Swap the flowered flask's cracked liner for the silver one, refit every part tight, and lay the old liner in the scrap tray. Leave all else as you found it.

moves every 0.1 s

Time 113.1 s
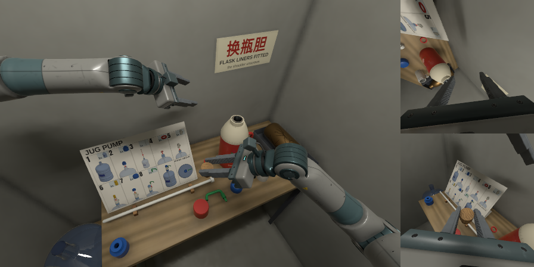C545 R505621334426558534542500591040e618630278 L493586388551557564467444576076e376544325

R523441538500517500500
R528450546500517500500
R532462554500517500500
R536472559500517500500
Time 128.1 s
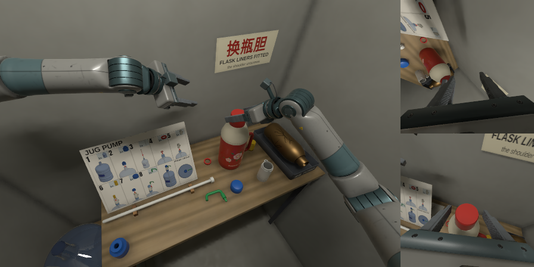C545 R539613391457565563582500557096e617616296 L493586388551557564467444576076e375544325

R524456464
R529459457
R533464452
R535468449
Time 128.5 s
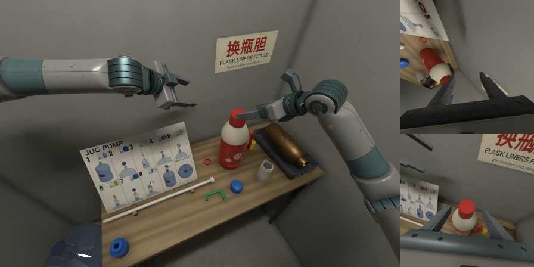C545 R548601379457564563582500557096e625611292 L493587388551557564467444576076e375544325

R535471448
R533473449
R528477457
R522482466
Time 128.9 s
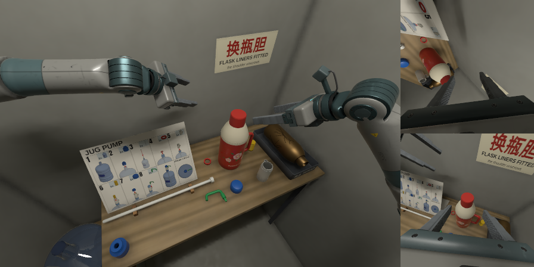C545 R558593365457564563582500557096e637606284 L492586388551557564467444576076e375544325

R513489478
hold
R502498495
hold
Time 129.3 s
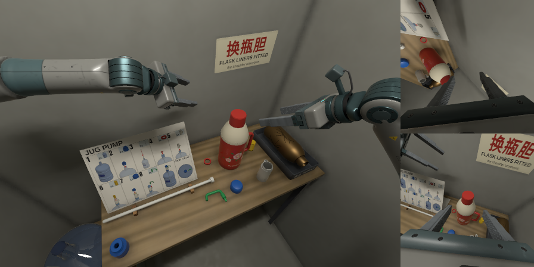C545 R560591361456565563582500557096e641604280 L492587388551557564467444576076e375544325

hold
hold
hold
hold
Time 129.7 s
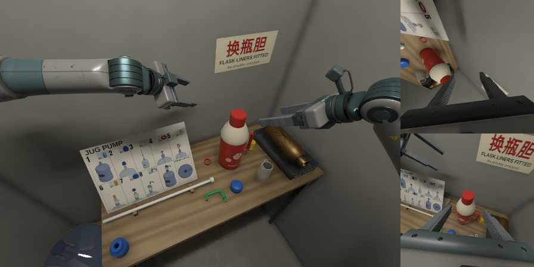C545 R560591361456565563582500557096e641603280 L492587388551557564467444576076e375544325

hold
hold
hold
hold
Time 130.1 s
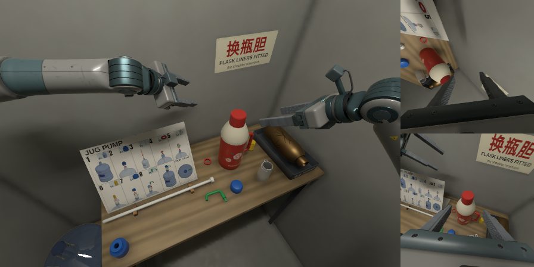C545 R560591361456565563582500557096e641603280 L492587388551557564467444576076e375544325

done
